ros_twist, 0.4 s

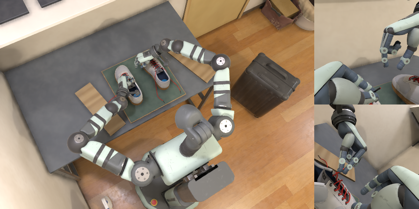R 585 -68 943, 5 31 -95, 27 91 31, 9, tips 12 24 105, 13 55 105, 6 37 62, -8 33 55. L 549 1 920, 20 -71 -68, -97 -4 -24, 0, tips 12 -34 105, 14 -44 106, 5 -38 54, -8 -36 48. Base. Camera -30 280 2260, 27 -23 -94, -51 -86 6

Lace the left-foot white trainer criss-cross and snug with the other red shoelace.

right_twist: {linear: {x: 0.000, y: 0.000, z: 0.000}, angular: {x: 0.00, y: 0.00, z: 0.00}}
right_gripper: {position: 0.009}
right_thumb: {thumb_x: 0.000, thumb_y: 0.000, thumb_z: 0.000}
right_index: {index_x: 0.000, index_y: 0.000, index_z: 0.000}
right_middle: {middle_x: 0.000, middle_y: 0.000, middle_z: 0.000}
right_ring: {ring_x: 0.000, ring_y: 0.000, ring_z: 0.000}
left_twist: {linear: {x: 0.002, y: 0.013, z: 0.098}, angular: {x: -0.57, y: 0.11, z: 0.35}}
left_gripper: {position: 0.000}
left_thumb: {thumb_x: 0.000, thumb_y: 0.000, thumb_z: 0.000}
left_index: {index_x: 0.000, index_y: 0.000, index_z: 0.000}
left_middle: {middle_x: 0.000, middle_y: 0.000, middle_z: 0.000}
left_ring: {ring_x: 0.000, ring_y: 0.000, ring_z: 0.000}
cmd_vel: {linear: {x: 0.000, y: 0.000}, angular: {z: 0.000}}
